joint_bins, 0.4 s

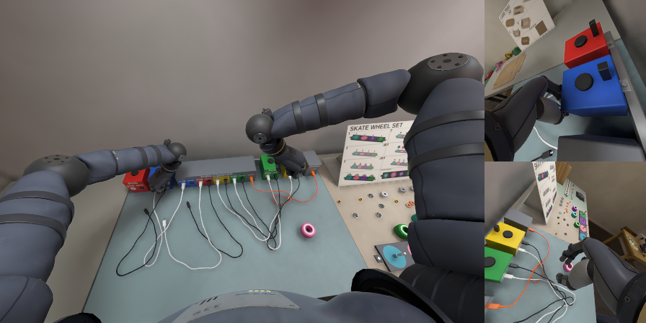R joints 107 28 -119 111 -85 103 2, 436 -200 234, 6 -2 -100, -23 -97 0, 25, tips 15 27 125, 24 67 125, 6 67 125, -10 41 66, -22 40 59. L joints 77 26 -114 66 -104 94 -21, 544 293 45, 0 2 -100, 39 -92 -2, 5, tips 11 -41 123, 25 -58 126, 6 -62 127, -10 -43 56, -22 -41 51. Torso joints 773. Base. Head -7 50. Camera 120 -9 680, 64 -8 -76, -12 -99 0

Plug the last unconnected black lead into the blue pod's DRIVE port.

128 128 128 128 128 128 128 67 128 128 128 128 128 128 128 128 128 128 128 128 128 128 128 128 125 130 121 132 131 128 0 128 128 128 128 128 128 128 128 128 128 128 128 128 128 128 128 128 128 128 128 128
